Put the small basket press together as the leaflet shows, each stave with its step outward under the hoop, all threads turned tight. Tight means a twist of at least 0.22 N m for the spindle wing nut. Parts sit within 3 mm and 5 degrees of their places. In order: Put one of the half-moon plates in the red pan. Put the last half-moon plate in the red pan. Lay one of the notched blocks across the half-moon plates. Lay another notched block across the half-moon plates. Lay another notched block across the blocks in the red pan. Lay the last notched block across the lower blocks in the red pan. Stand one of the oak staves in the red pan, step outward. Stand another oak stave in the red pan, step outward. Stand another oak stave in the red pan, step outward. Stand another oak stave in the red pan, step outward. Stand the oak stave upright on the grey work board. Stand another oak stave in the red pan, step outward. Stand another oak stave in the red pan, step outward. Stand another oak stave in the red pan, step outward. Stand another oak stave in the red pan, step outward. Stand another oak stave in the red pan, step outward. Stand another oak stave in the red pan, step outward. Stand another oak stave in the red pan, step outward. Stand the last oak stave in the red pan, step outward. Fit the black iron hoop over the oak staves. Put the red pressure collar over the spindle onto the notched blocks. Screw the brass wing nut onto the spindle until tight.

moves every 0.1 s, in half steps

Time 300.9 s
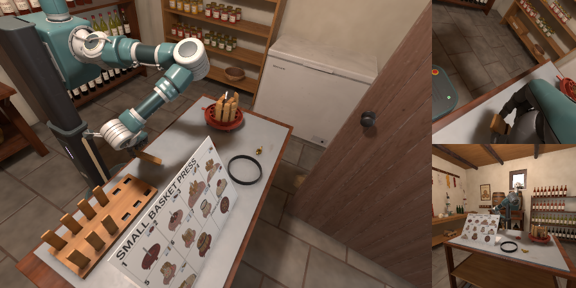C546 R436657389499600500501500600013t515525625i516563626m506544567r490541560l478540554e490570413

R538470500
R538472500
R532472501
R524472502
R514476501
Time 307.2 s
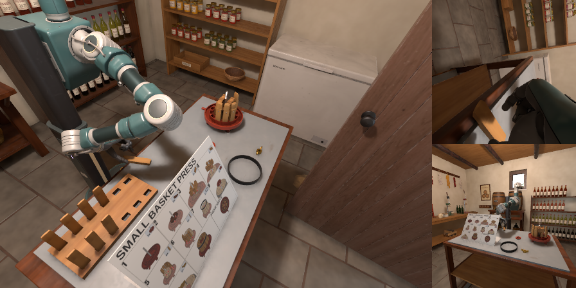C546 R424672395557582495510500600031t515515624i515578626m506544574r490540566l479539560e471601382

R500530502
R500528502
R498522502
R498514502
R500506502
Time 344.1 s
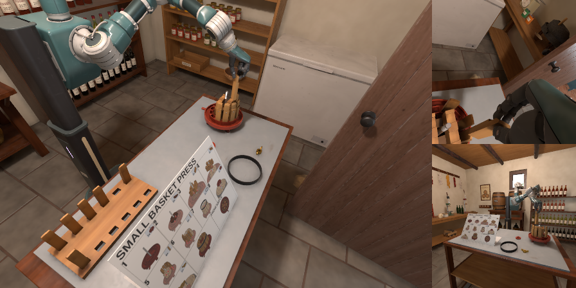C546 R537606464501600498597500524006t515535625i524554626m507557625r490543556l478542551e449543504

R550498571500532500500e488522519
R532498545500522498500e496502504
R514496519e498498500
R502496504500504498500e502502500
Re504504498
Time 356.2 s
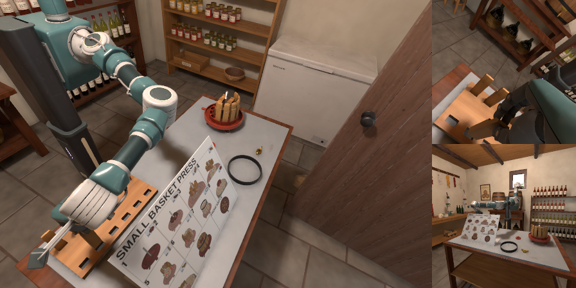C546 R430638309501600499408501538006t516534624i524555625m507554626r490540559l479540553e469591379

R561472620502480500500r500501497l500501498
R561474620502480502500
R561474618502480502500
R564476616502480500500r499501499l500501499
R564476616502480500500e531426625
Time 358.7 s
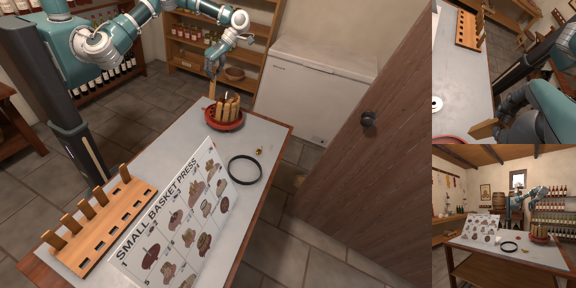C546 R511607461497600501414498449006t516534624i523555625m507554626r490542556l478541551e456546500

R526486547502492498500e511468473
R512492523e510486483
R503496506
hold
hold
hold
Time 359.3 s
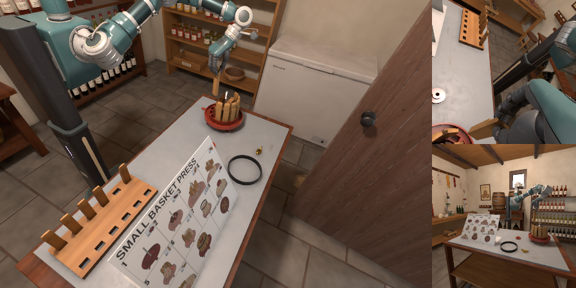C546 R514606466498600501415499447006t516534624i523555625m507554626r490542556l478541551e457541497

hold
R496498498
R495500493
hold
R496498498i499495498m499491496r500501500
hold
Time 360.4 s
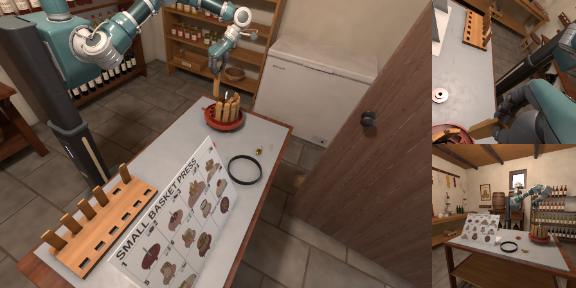C546 R514607465499600501418499443006t516534625i523555625m507554626r490543556l478541551e456541498

R498560498500490500500
R498592498500494500500
R498606498
R498602498
R496574500
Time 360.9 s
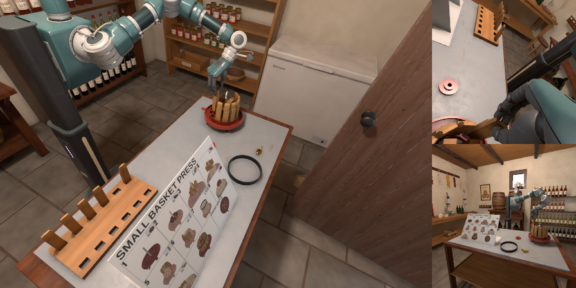C546 R514630464498600500420499439006t516534625i523555625m507553626r490543556l478541551e460553501

R496540500e512520497
R496514500
hold
hold
hold
R494500497
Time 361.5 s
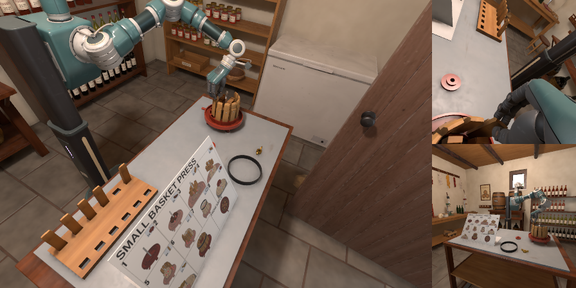C546 R514636465499600501421499439006t516534625i523555625m507553626r490543556l478541551e461555501

R492500495
hold
R494498497
R494500497i499496499m498491495
R496502498
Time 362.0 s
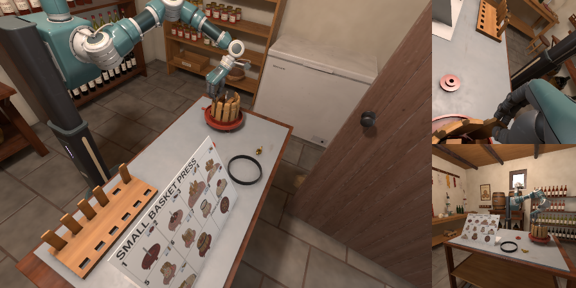C546 R513636464499600501420499439006t516534625i523555625m507553626r490543556l478541551e460555501

R498504500
R498506500
R496508500
R496510500
R496510500
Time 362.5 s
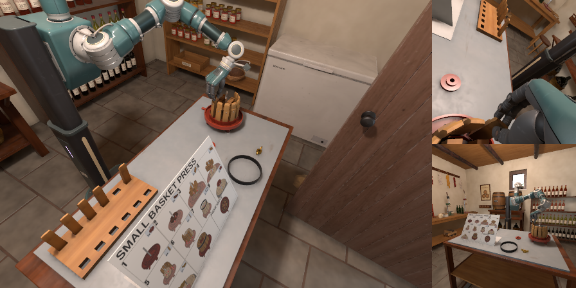C546 R513638464499600500421499439005t516534625i523556626m506552625r490543556l478541551e461556501

Rt499513496m500493497
hold
R496502500
R496502500
R496498500
R496494500
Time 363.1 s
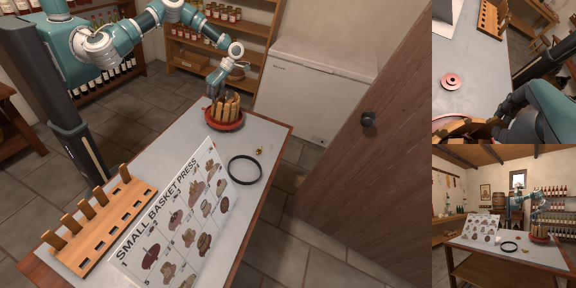C546 R513638464499600501421499439006t517533625i523556626m506552625r490543556l478541551e461556501

R496488502t497513496i499494498m499494497
R498484502498500500500
R498486502496498500500
R498494504
hold
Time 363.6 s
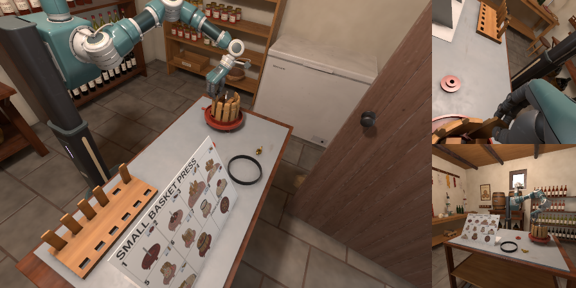C546 R514636465499600499421498439006t515533625i523555626m506553625r490543556l478541551e460556502

hold
R496498498
hold
hold
R496500498
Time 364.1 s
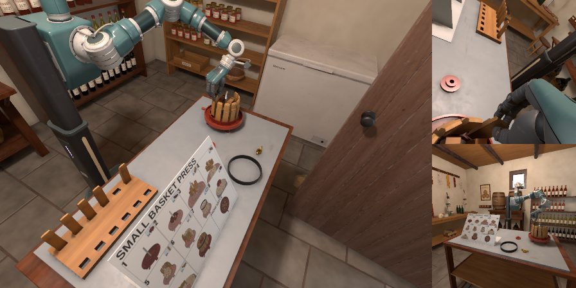C546 R513636465499600499421498439006t515533625i523555626m506553625r490543556l478541551e460556502

R496502496
R497504494
R497506494
R496506498
hold
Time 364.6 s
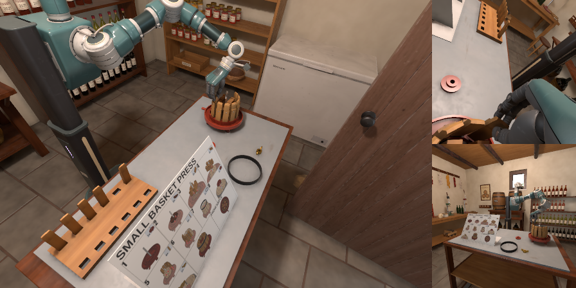C546 R513637464498600499421498439006t515533625i523555626m506553625r490543556l478541551e460556502

R498502500
R498504498
R496510498
R496510500
R496506500
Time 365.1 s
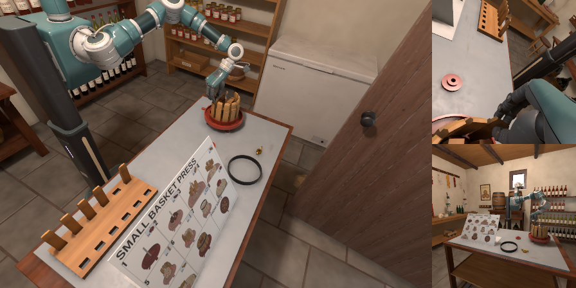C546 R513639464499600499421498439006t515533625i523555626m506553625r490543556l478541551e461558502

hold
hold
hold
R498510504496500502500t499507498i500497499m500497498
R497520508492498501500t500499500i500499500m500499500
R497518506i500501500m500501500
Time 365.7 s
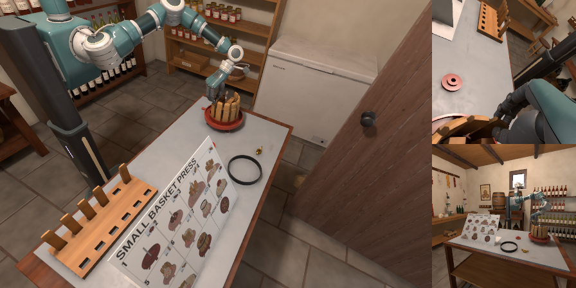C546 R513642464498600496421496438007t515533625i524556626m506554625r490543556l478541551e461561503

R498508502t500499500i500502500m500501500
R496500500t500499500i500503500m500502500
R496494500t500498500i500503500m500503500
R498486500t500492500i500509500m500511500r500498503l500500502
R498478498i500510500m500512500r500499503l500499503
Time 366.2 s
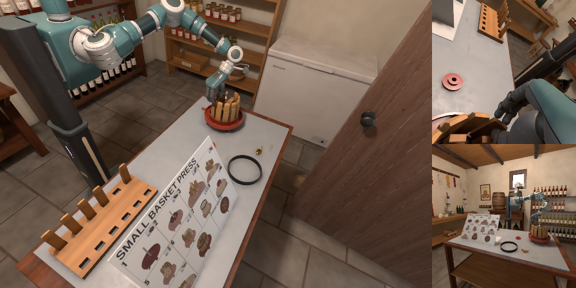C546 R513643465498600495422495438013t515530625i524559626m506557625r490543556l478541551e461561503

R494460497t500496500m500510500r500498507l501498506
R491448491500502500500
R474456474500510500500r500500504l500500503
R456478452500516500500r500500502l500500502
R438496428500524500500r500500502l500500502
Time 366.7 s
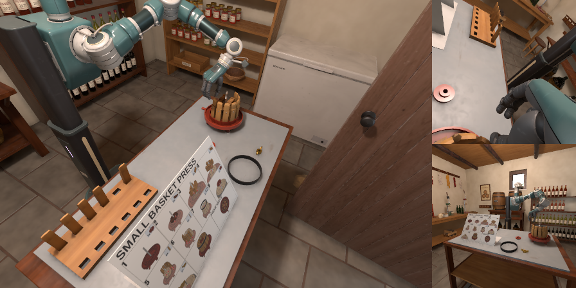C546 R509633459498600495418496443029t516525625i524568626m506568625r490541564l478540557e458554503

R426508413502530500500e510478483
R418512404502532498500e518478476
R415510402500532500500r500499501l500500501
R415508404500532500500
R417510404500532500500
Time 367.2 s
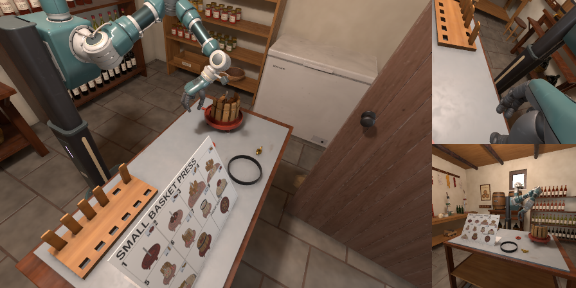C546 R488635434498600498405497469029t516525625i524568626m506568625r490540566l478539559e462549497

R417510404500532500500
R415510404500532500500
R415508404500532498500
R415508404500532498500
R417510404500532500500
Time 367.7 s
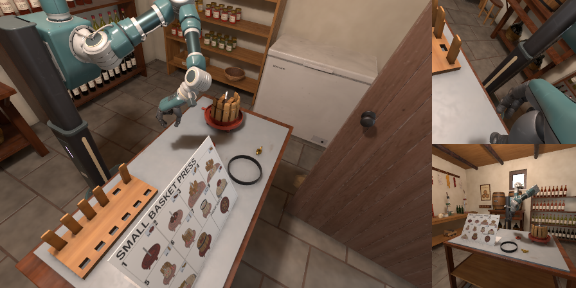C546 R469638411498600499400498495029t516525625i524568626m506568625r490540566l478539560e476548480

R417510404500532500500
R417510404500532500500
R415510404498532500500
R415510404498532500500
R416510406498532498500
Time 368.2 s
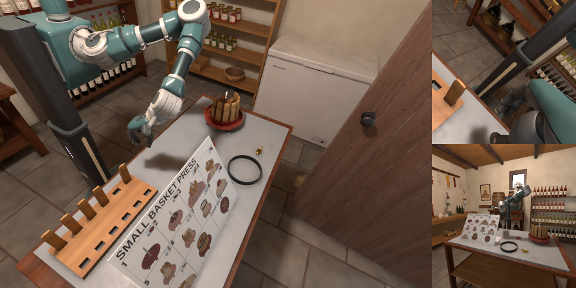C546 R445641383499600500404499528029t516525625i524568626m506568625r490540566l478539560e490554447

R424512413500530498500
R435516426500526500500
R456518452498516500500
R478516478498508500500
R492508495
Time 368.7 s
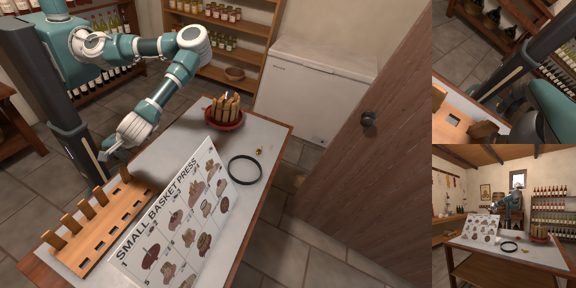C546 R432645366500600500411500546029t516525625i524568626m506568625r490540566l478539560e491564422

hold
hold
hold
hold
R500500504
hold
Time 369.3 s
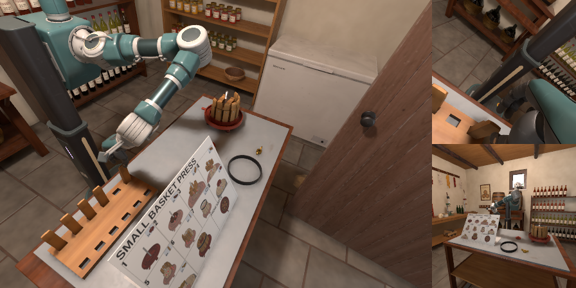C546 R432645366500600500411500546029t516525625i524568626m506568625r490540566l478539560e491564422

hold
hold
R498510502t499507500i500494500m500495500
R498520502500502500500
R498526500t500507500i500493500m500495500
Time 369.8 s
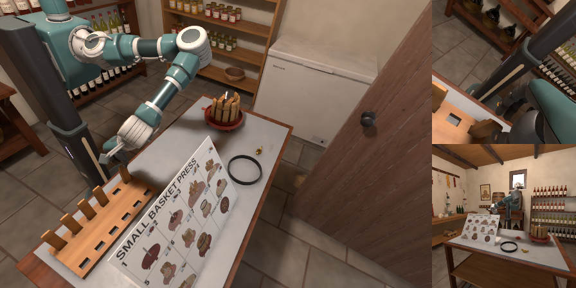C546 R432647366500600500412500547020t515529625i524564626m506565625r490540566l478539560e491565421

R498526500500502500500t500506500i500493500m500495500
R498520502t500506500i500494500m500495500
R498512502t500506500i500493500m501495500
R498506500m501495500
Rt500501499i500498499m500495500
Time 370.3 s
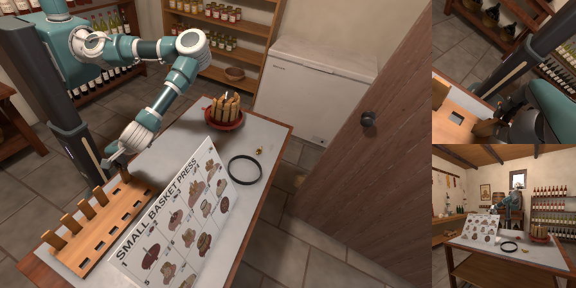C546 R432652366500600500412500547007t515535626i524556627m507558626r490540566l478539560e491566419

Rt501507498i499495498m500498499
R500498502t501513496i499494498m499497498r500500498l501500498
R500490502t502518494i498492497m499496497r500500497
R498478502l501500497
R498466502m500494497r500500497
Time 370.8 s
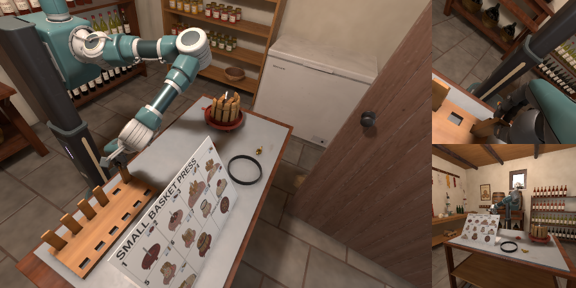C546 R432650366500600500412500547005t514537625i524556626m506558625r490540564l479539557e491565420

R498458502i498491497r500500497l500500498
R500464504r500500497l500500498
R505472511
R521470530500496500500r500500497l500501498
R539462554500492500500
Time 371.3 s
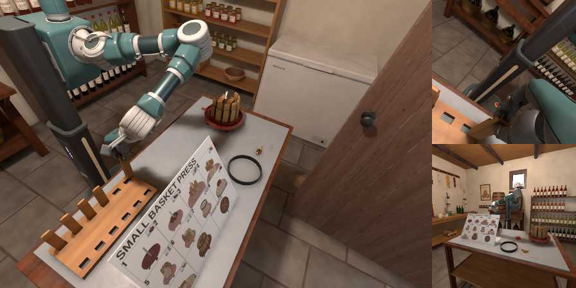C546 R434641368500600500411500547005t514537625i524556626m507558625r490540560l479540554e491562426

R557462580500488500500t503515495r500501497l500501498e496456610
R570464595500486500500e486458629
R573464601500484500500l500501498e473460636
R575466601502484500500r499501499e462464631
R573466599502486500500e455472622
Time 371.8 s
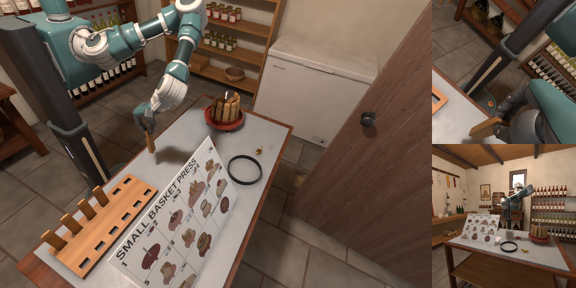C546 R454631396499600500406499533005t515537625i524556626m507558625r490541557l478542551e486550460

R573466597502486500500
R575466597502484498500m499493497r500502499
R575466599502484498500
R575464597502486500500
R575464597504486500500
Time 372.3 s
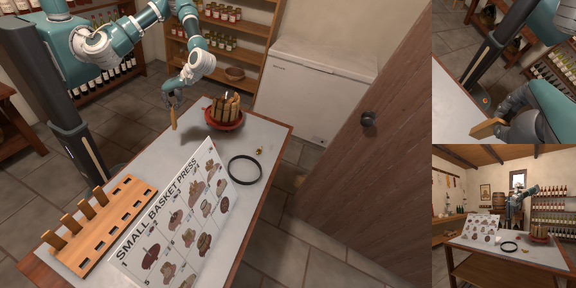C546 R472623420499600500402499521005t515537625i524556626m506558625r490543556l478542551e469546488

R575466597504486498500
R575466597502486498500
R575466599502484498500e465464507
R577464600502484500500e472430473
R577462598504484498500e486424451
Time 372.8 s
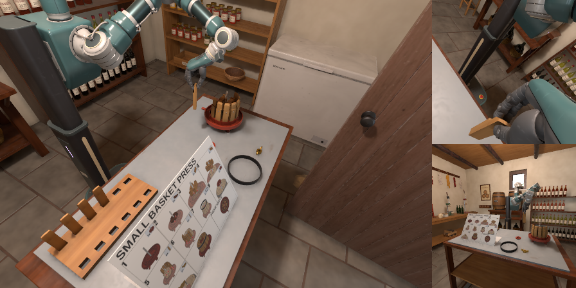C546 R494613450498600500400498505005t515537625i524556626m506558625r490543556l478542551e458538494

R576464595504486498500e502438440
R574468595502486498500e517462443
R570472589502488498500e527496468
R552480567502490498500e527518490
R532490543502494498500e522520498
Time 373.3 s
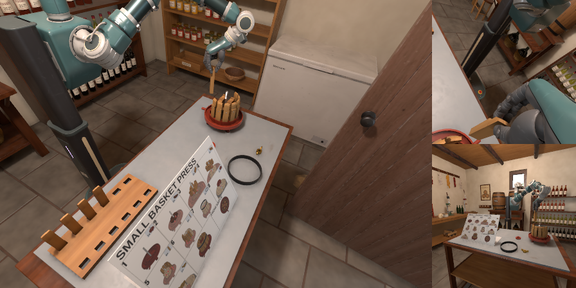C546 R510606472498600501400498494005t515537625i524556626m506558625r490543556l478542551e460531485

R514496519
hold
hold
hold
hold
hold
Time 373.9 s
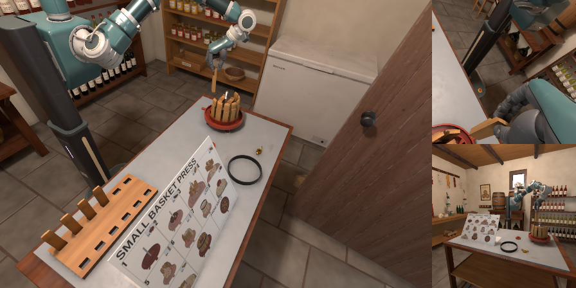C546 R512606473498600501400498494005t515537625i524556626m506558625r490543556l478542551e461532485

R496498498
hold
hold
hold
R496500498500502500500
R496504498498504500500
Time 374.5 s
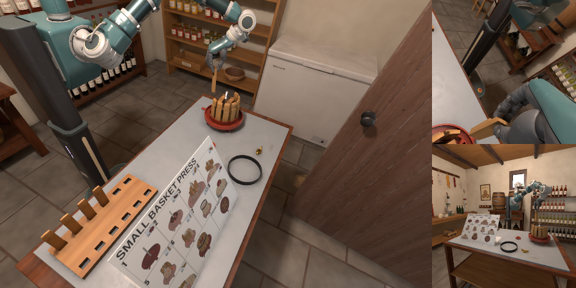C546 R512606473498600501400498494005t515537625i524556626m506558625r490543556l478542551e461532485

R498514498496508502500
R498530498496510502500
R498562498498510502500
R498590498
R498604498
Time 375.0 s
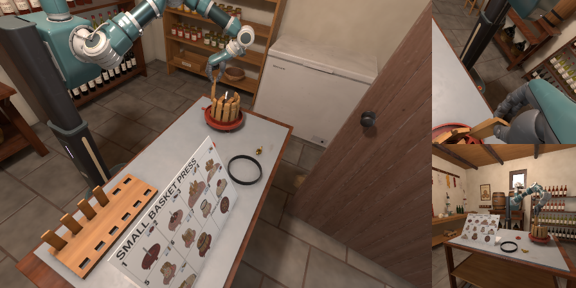C546 R512622473497600499400497501005t515537625i524556626m506558625r490543556l478542551e465539487

R496600500e532554505
R496572500
R496540498
R496514500
R496504500
